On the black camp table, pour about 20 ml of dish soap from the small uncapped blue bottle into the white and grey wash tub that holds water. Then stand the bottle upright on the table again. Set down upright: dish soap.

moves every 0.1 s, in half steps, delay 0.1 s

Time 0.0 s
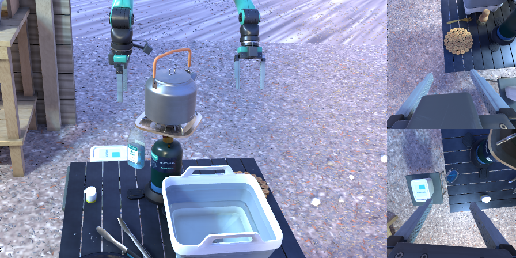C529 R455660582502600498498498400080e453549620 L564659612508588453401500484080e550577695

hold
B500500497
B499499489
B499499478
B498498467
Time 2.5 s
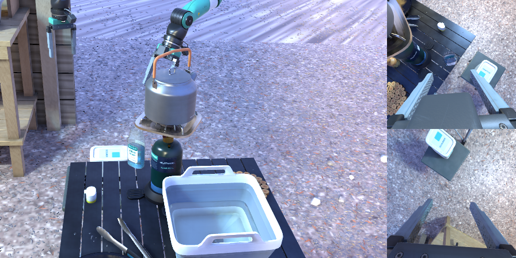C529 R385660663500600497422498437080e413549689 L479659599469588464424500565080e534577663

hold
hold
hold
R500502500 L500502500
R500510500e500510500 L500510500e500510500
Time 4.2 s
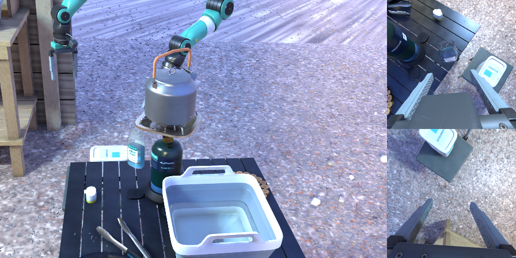C529 R385685663500600497422498438080e417577692 L479684599469588464424500565080e533599662

R500554500e500552500 L500552500e500552500
R499552497e498550499 L502552501e500552500
R499554497e502554501 L502556501e500552500
R499554497e500552500 L500554500e500552500
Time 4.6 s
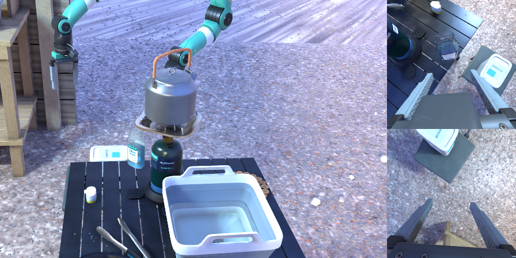C529 R385693663500600497422498438080e417587692 L479692599469588464424500565080e533609662

R500556500e500554500 L500554500e498552499
R500556500e501554503 L498554499e498552499
R500554500e500552500 L500554500e500552500
R500554500e502554501 L500554500e500552500
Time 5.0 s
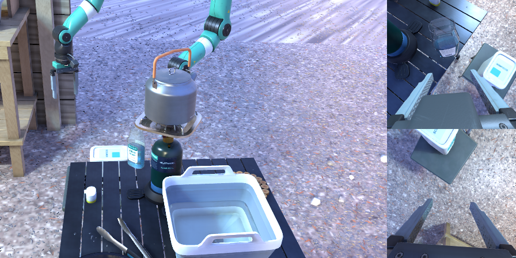C529 R385705663500600497422498438080e417597692 L479704599469588464424500565080e533619662

R498554499e500552500 L500552500e500552500
R498550499e492542494 L500550500e502552501
R500542500e473512477 L500540500e505552504
R498530499e473500477 L500530500e505540504
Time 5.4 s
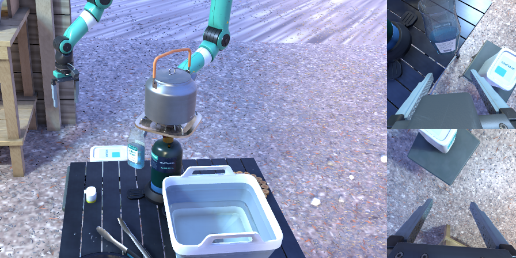C529 R385714663500600497422498438080e417606692 L479713599469588464424500565080e533629662

R500516500e484500486 L500516500e503524503
hold
hold
hold
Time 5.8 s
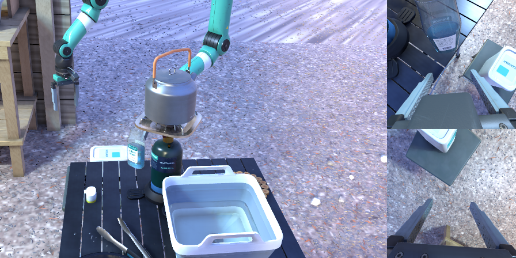C529 R385717663500600497422498438080e413607689 L479716599469588464424500565080e534634663

hold
L489500486494496504500
L477498472487490510500
L465494451480484515500
L458492442477482518500
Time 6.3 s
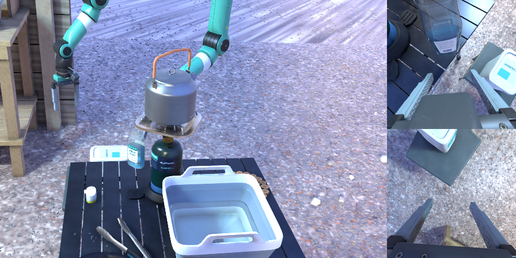C529 R385717663500600497422498438080e413606689 L478716598468587462423500564080e533634662

L455492434477484516500
L453492433481486513500
L458492437
L464494447496496505500
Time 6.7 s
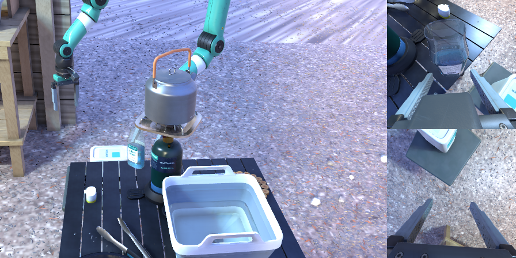C529 R385717663500600497422498438080e413606689 L471715587465577447417500556080e527634656

L478498462
L485500476
hold
hold
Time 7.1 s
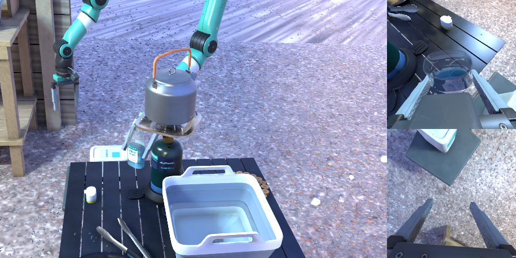C529 R385717663500600497422498438080e413606689 L464714578464574443415500553080e520632649

L501500498
L500500500500500500460
L500500500500500500460
L500500500500500500460
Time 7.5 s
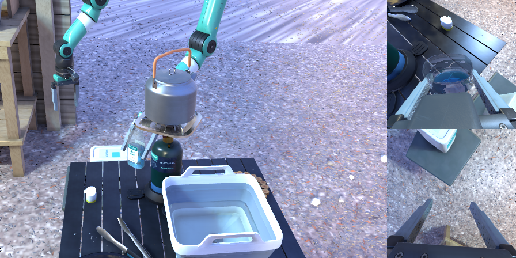C529 R385717663500600497422498438080e413607689 L464714577464574443415500553080e520632648

L500500500500500500490
L500500500500500500490
L500500500500500500490
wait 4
L502488501
L504474500
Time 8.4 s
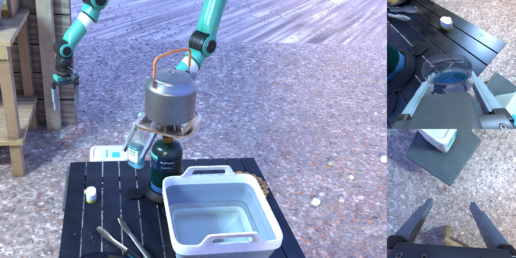C529 R385717663500600497422498438080e413607689 L464714577464574443415500553068e520632648

L517456497498498499500
L533446495499496497500
L561444496499492497500
L582446502499492497500
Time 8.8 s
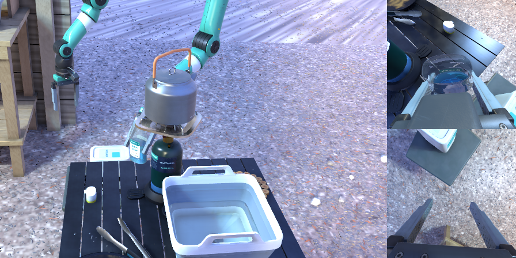C529 R385717663500600497422498438080e413607689 L466709577465574443415500553068e524633652

L599450509498490499500
L602452517499492497500
L601454525499492497500
L597452532498492499500
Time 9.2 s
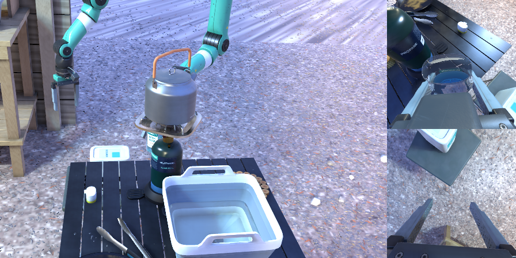C529 R385717663500600497422498438080e413607689 L483698578469575441412501548068e534634663

L592448539496492498500
L588446543496494498500
L576446545496494498500
L564448544496496498500
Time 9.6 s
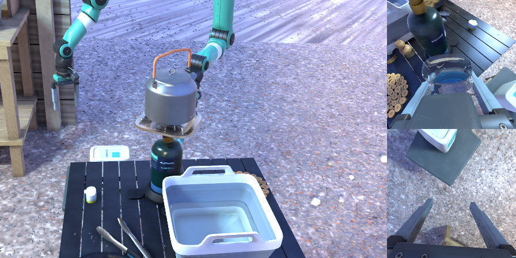C529 R385717663500600497422498438080e413607689 L498690584472575440411502545068e540632678

L549454537496496498500
L535462529496496500500
L521478516
L510490507
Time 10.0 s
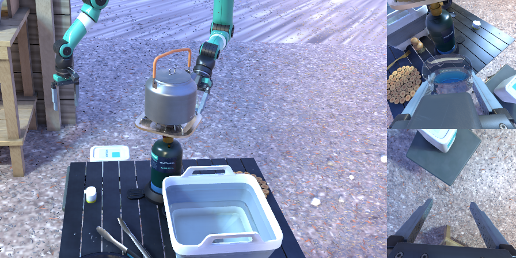C529 R385717663500600497422498438080e413607689 L510680593474573437410504542068e540629690

hold
hold
hold
B500501500
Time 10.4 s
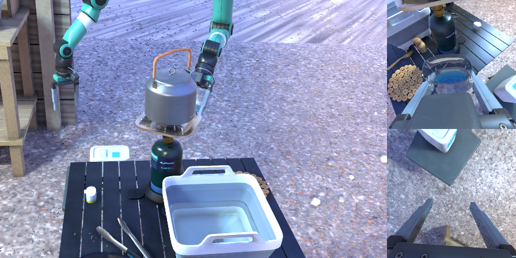C529 R385717663500600497422498438080e413607689 L511679593474573436409504542068e540628692

B501508500
B503521499
B505537498
B507550498
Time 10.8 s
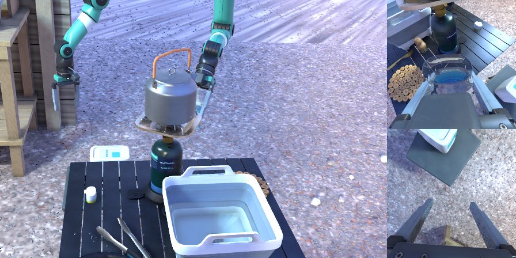C529 R386717663500600497422498438080e415607686 L512679593474573437409504542068e542628689

B507558498
B508560497
B507557497
B507549497
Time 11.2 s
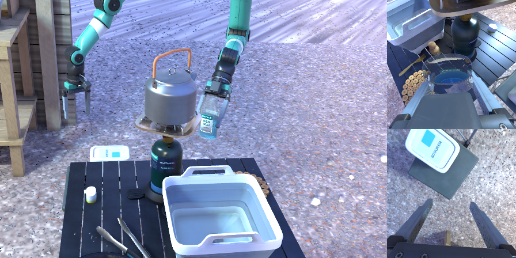C529 R403717645500600497421498438080e430607670 L528679574474573437410504542068e557628672

B505538498
R497500503 B503523499
hold
hold
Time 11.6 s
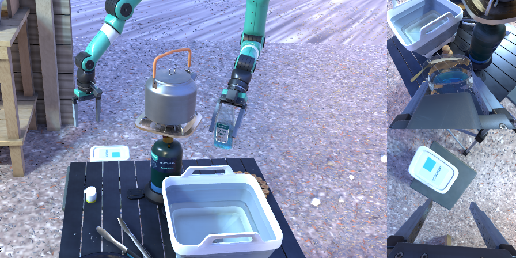C529 R413717633500600497421498439080e442607658 L538678561473573437410504543068e568628659

hold
hold
hold
hold
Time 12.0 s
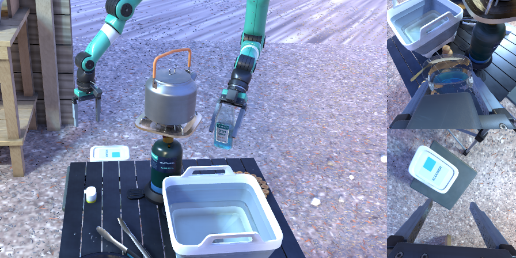C529 R413717633500600497421498439080e442607658 L538679561473573437410504543068e568628659

L505492485495502496500
L510486467489502491500
L516476444481504483500
L523472429477504477500
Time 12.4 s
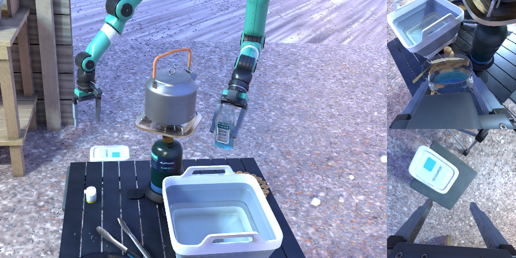C529 R413717633500600497421498439080e442607658 L539678559474572435410507544068e567629658

L527464416475506473500
L528462407474506471500
L530460404473506466500
L530460402474506464500
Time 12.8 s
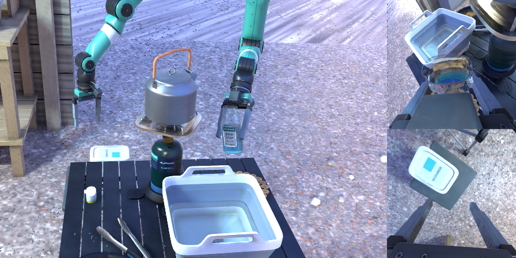C529 R413717633500600497421498439080e442607658 L542673547481566427414525544068e565631650

L529462399474506464500
L528466398477506463500
L527468396479508462500
L523470394480508461500
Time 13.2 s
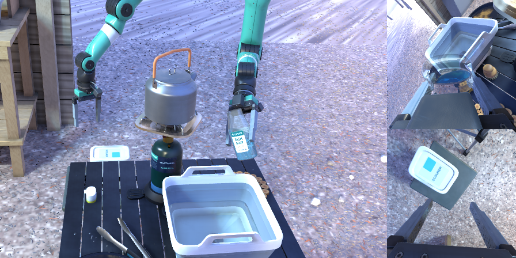C529 R413717633500600497421498439080e442607658 L548666529491556418424549542068e563634638

L520476391483510460500
L515482386487510459500
L511490382491512461500
L503496381494512460500
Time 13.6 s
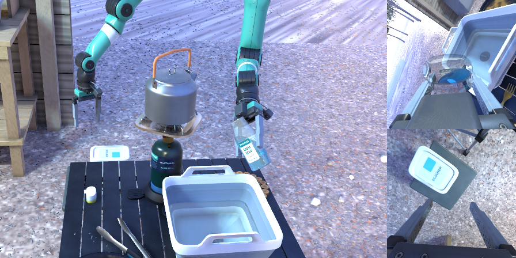C529 R413717633500600497421498439080e442607658 L552661506500546411444573539068e560634621

L494506386497516462500
L486514393503516464500
L483520409507516470500
L482520426509516475500
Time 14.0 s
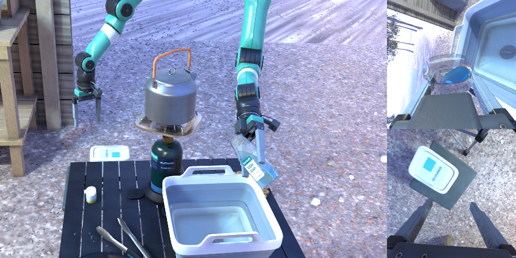C529 R413717633500600497421498439080e442607658 L552662485502544410466585541068e558628601

L482522448508514482500
L484520462507512484500
L493512477499506482500
L502502486489502480500
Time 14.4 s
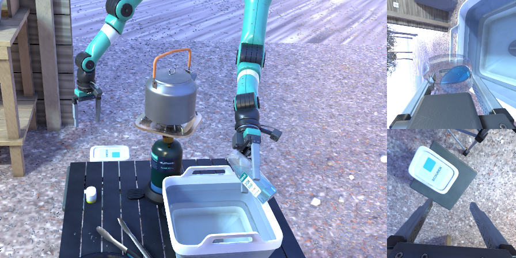C529 R413717633500600497421498439080e442607658 L549665474501548412480586546068e556621587

L506496492481500478500
L507494494479500478500
L504494495483500479500
L502494495486500483500
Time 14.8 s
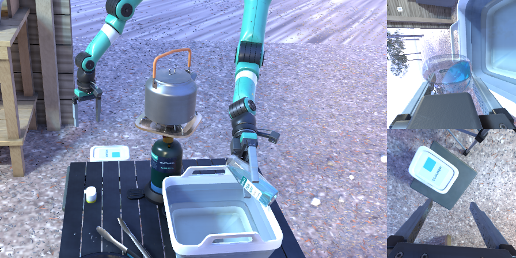C529 R413717633500600497421498439080e442607658 L549666472505541409492591541068e554619585

L500494496490500489500
L499494497492502494500
hold
hold
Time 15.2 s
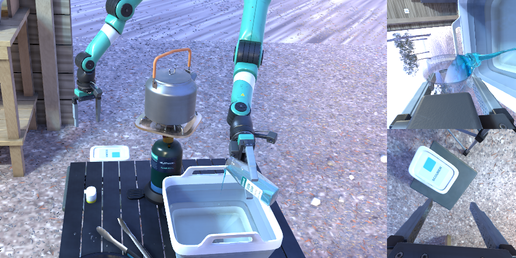C529 R413717633500600497421498439080e442607658 L550665471509532406502595532068e553618583

hold
hold
hold
hold
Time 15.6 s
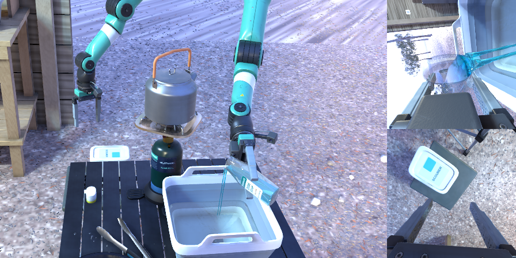C529 R413717633500600497421498439080e442607658 L550665471508532405502595532068e553618583

hold
hold
hold
hold
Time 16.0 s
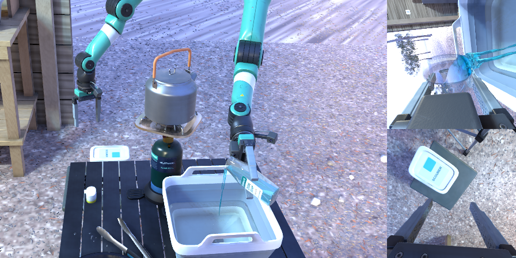C529 R413717633500600497421498439080e442607658 L550665471508532405502595532068e553618583

hold
hold
L500502500504498502500
L500504500508498506500
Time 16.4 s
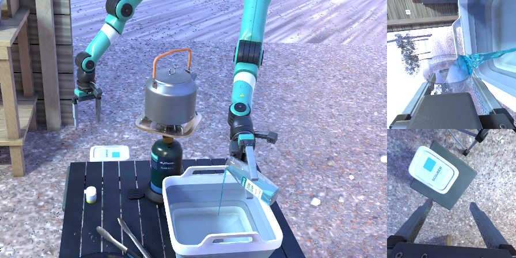C529 R413717633500600497421498439080e442607658 L550665471508532405502595532068e553618583

L497504501512500512500
L497504503514500517500
L495504506520500524500
L490506509525500528500
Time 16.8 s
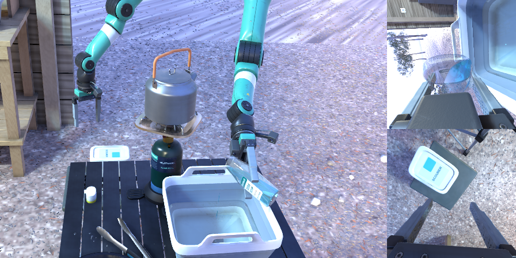C529 R413717633500600497421498439080e442607658 L550666471507537407497593537068e554618584

L486504507521502522500
L489504504
L495500502503502503500
hold
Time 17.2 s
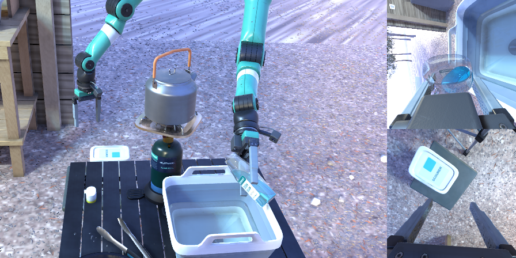C529 R413717633500600497421498439080e442607658 L548667473501549413484586548068e555619585

hold
hold
L509492510497496503500
L516484527492492508500
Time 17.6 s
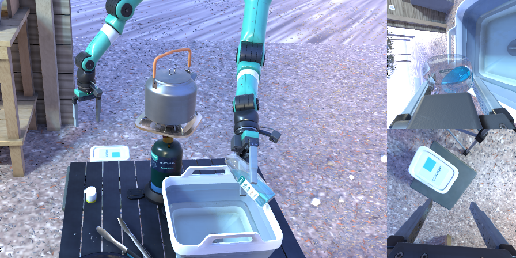C529 R413717633500600497421498439080e442607658 L548667473500550413484586549068e555619585

L523476552490486517500
L524472574489482524500
L519474594491482529500
L514480607493482534500
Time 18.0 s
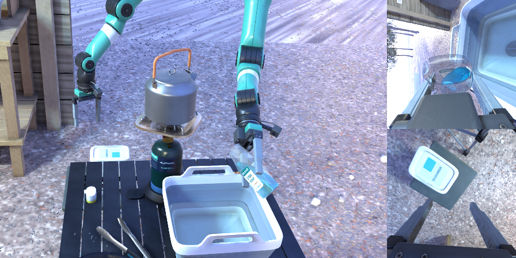C529 R413717633500600497421498439080e442607658 L551663481502546411472586543068e557626596

L506490614498484539500
L499498616503484538500
L492506612507488538500
L486514610511490540500
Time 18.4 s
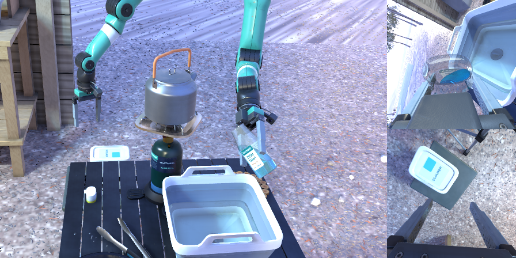C529 R413717633500600497421498439080e442607658 L553661501502545411449577538068e560633617

L483520606513492539500
L480526605516492538500
L475530601519492537500
L473532600521492536500
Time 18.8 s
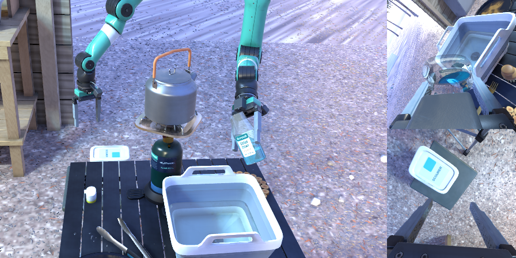C529 R413717633500600497421498439080e442607658 L551663519496551414432562539068e562634634

L470534596524494535500
L470536596524494535500
L469538594527494534500
L469540594527494532500
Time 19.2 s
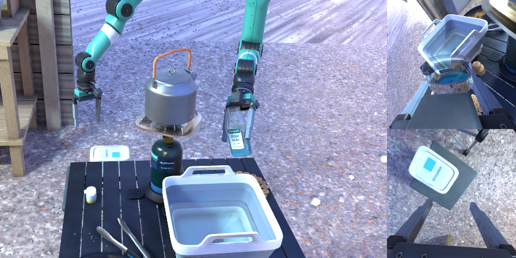C529 R413717633500600497421498439080e442607658 L545669539487561422418537543068e565632647

L472538588526494529500
L474534578524494526500
L480528564520496520500
L484520545516498514500
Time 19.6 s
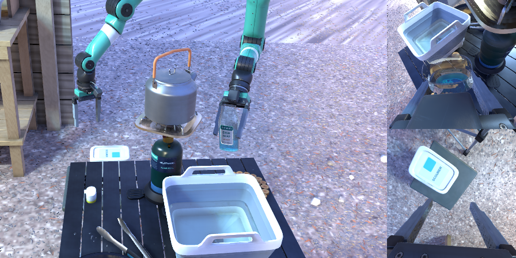C529 R413717633500600497421498439080e442607658 L540676555478569432411514543068e568629656

L490510526509498509500
L495504511505500504500
hold
hold
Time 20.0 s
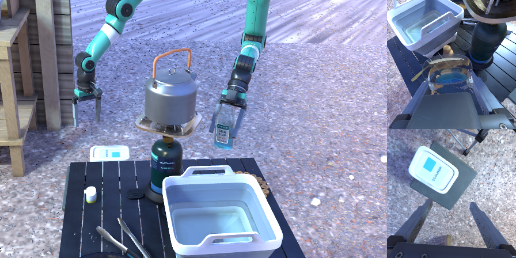C529 R413717633500600497421498439080e442607658 L538679561474573436410505543068e569628659

hold
B500498500
B499491500
B497478501
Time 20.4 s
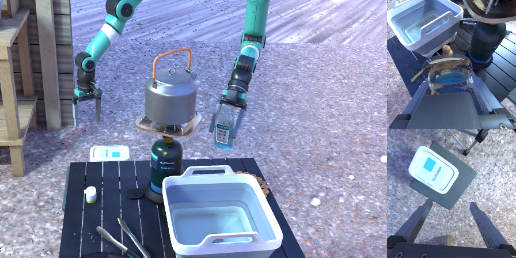C529 R413717633500600497421498439080e442607658 L538679561474573437410505543068e568628659

L498500504 B495463502
B494450503
B493442503
B492439503
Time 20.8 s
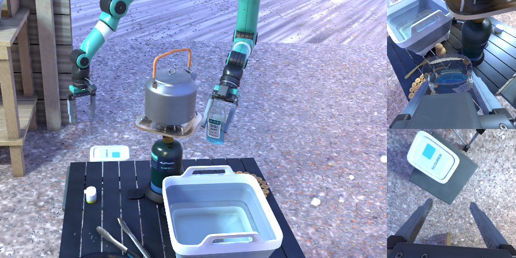C529 R405717642500600497421498438080e433607668 L530679571474573437410505543068e559628670

B492442502
B494450502
B496462502
B497477501
